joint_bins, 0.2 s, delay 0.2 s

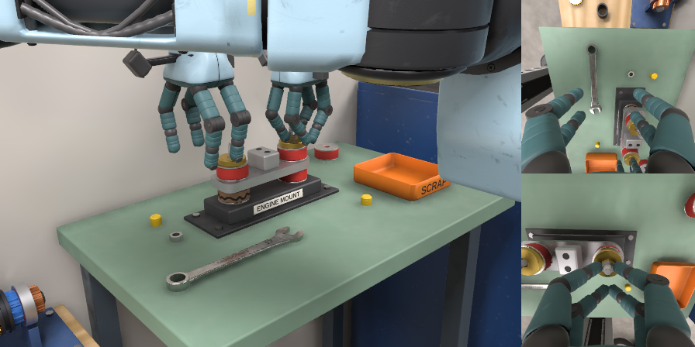R joints 102 25 -106 94 -80 78 -25, 475 -63 110, 1 0 -100, 3 -100 0, 13, tips 19 -15 130, 19 14 130, -19 7 130, -19 -5 130. L joints 94 47 -89 115 -86 92 68, 423 149 149, 1 0 -100, 100 1 1, 66, tips 19 41 131, 19 -41 131, -19 -41 131, -19 41 131. Torso joints 701. Base. Camera -119 495 346, 73 -59 -35, -64 -77 -4

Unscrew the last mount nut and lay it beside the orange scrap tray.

124 131 132 125 125 130 37 1 128 128 128 128 128 128 128 128 128 128 128 128 128 128 128 128 128 128 128 150 128 128 128 128 128 128 128 128 128 128 128 128 128 128 128 128
